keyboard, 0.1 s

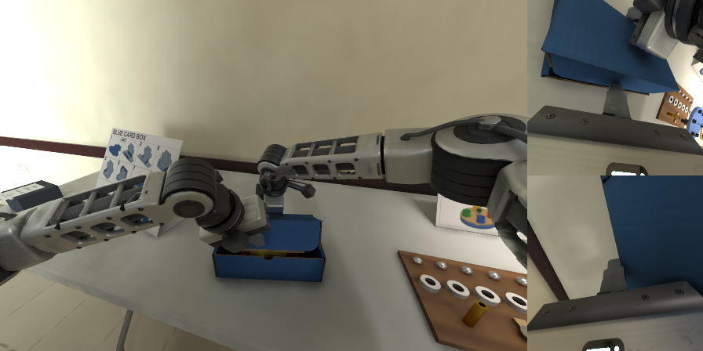R 28 330 468, 2 89 45, -4 45 -89, 0. L -11 287 303, 39 82 42, 91 -41 -5, 0. Base. Camera 411, 0 42 91, 100 0 0

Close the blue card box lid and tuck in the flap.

R> r1 i4 L> f8 s1 i1 l1
